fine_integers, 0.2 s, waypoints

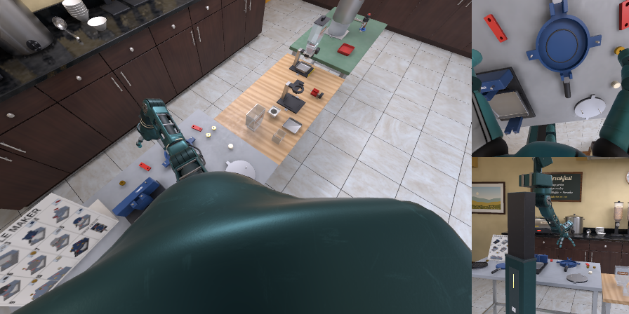R 578 211 201, -4 -3 -100, -13 -99 4, 148, tips 0 -108 136, 94 54 138, -94 54 138. Base. Camera 89 -18 885, 41 -13 -90, -30 -95 0
57784,21058,20065,31014,-2049,-544,14780,0,-10808,13552,9413,5435,13753,-9412,5434,13753,0,0,0

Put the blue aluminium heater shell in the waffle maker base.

59231,19207,20213,30307,-7397,-746,14780,0,-10768,13591,9498,5505,13655,-9556,5496,13671,-2,0,2
